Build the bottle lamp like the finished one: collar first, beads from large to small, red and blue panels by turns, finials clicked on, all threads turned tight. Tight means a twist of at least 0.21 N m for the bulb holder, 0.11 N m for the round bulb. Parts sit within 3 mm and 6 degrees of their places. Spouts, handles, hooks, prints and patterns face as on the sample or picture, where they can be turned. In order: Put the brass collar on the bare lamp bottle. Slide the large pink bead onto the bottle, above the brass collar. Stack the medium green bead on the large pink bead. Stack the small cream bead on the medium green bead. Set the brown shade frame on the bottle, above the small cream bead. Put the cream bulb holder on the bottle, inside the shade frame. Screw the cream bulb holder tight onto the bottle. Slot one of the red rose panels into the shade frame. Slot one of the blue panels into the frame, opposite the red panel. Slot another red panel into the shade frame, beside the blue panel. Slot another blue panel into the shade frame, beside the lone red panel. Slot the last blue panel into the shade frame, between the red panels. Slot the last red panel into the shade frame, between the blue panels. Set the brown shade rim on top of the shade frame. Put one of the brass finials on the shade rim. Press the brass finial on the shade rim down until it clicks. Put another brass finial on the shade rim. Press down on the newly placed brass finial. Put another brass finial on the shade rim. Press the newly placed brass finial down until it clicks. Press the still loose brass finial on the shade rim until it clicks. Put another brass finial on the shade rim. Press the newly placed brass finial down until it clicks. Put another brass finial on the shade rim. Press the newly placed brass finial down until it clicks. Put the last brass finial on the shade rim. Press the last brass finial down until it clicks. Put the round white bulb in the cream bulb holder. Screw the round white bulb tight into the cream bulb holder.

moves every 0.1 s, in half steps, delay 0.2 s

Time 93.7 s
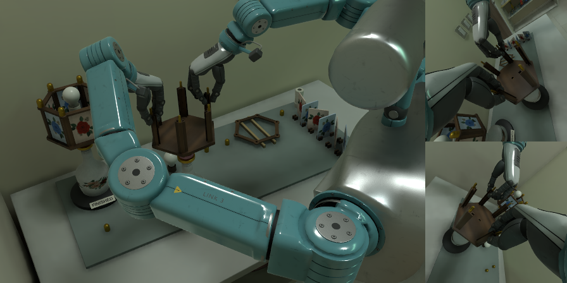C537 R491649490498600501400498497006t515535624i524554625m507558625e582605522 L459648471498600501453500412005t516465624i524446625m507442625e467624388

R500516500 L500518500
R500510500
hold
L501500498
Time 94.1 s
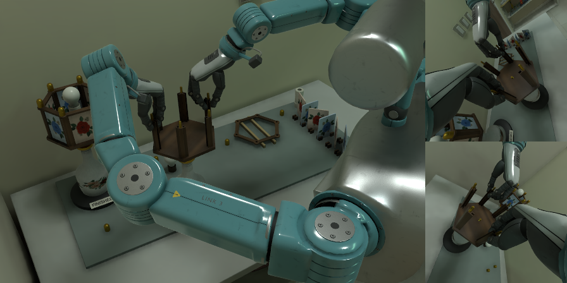C537 R491651490498600500400498497006t515535624i524554625m507558625e582607522 L459651471498600501453500412005t516465624i524446625m507442625e466626387

hold
Ri499494498 L500500500
R500502500 L500502500
R500506500 L500504500e500496497
L500506500
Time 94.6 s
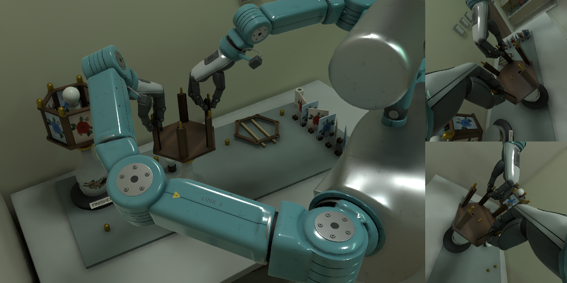C537 R491651490498600501400498497006t515535624i524554625m507558625e582607522 L459651470498600501453500412005t516465624i524446625m507442625e466626387

hold
hold
R500500500
hold
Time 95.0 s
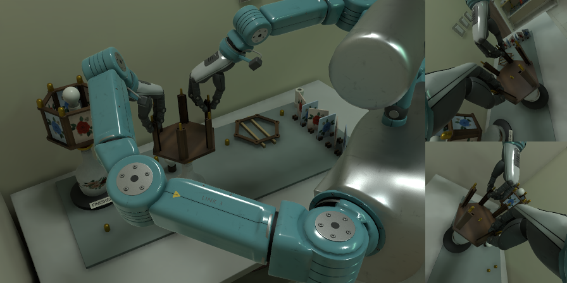C537 R491652490498600500400498497007t515534625i524555626m507559626e582607522 L459652470498600501453500412007t516466624i524445625m507442625e466626386

Rt500514495i499495498m499492496 Lt500488496i498506497m499506497
Rt500505499i499498500m500497499 Lt500496499i499502499m500502499
Rt500499500i500501500m500501500 Lt500501500i500499500m500499500
Rt500499500i500501500m500501500 Lt500501500i500499500m500499500
R500502500t500499500i500502500m500502500 Lt500502500i500498500m500498500
Rt500498500i500503500m500502500 Lt500502500i500498500m500498500
Rt500495500i500507500m500505500 Lt500505500i500493500m500494500
Rt500489500i500513500m500510500 Lt500510500i500486500m500489500
Rt500491500i500512500m500509500 Li500487500
